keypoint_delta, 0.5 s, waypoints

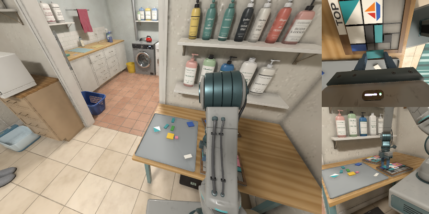R 263 690 397, 0 100 1, -24 1 -97, 49. Base. Camera 749, 0 62 78, 100 0 0

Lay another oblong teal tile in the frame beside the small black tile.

R504515474502500494500499504 B500500500
